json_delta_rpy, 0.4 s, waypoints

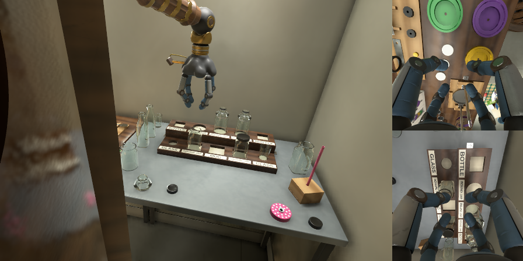R 693 -157 200, 0 0 -100, 62 -78 0, 50, tips 0 -35 178, 35 0 178, 0 35 179, -35 0 179. L 574 355 167, 0 0 -100, -71 -71 0, 59, tips 0 39 179, 40 0 179, 0 -39 179, -39 0 179. Base. Camera -99 -190 493, 88 3 -47, 7 -99 7

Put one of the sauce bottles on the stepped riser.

{"right": {"position": {"x": -33.2, "y": 160.1, "z": -19.8}, "rotation": {"roll": 0.2, "pitch": 0.2, "yaw": 0.1}, "grip": 0.26, "thumb": {"thumb_x": 0.0, "thumb_y": 0.2, "thumb_z": -0.1}, "index": {"index_x": 0.1, "index_y": 0.1, "index_z": 0.0}, "middle": {"middle_x": 0.0, "middle_y": 0.6, "middle_z": -0.3}, "ring": {"ring_x": -0.7, "ring_y": -0.4, "ring_z": -0.4}}, "left": {"position": {"x": 0.1, "y": 0.0, "z": -0.3}, "thumb": {"thumb_x": 0.0, "thumb_y": 0.2, "thumb_z": 0.1}, "index": {"index_x": 0.4, "index_y": 0.0, "index_z": 0.1}, "middle": {"middle_x": 0.0, "middle_y": -0.3, "middle_z": 0.1}, "ring": {"ring_x": -0.3, "ring_y": 0.0, "ring_z": 0.1}}}
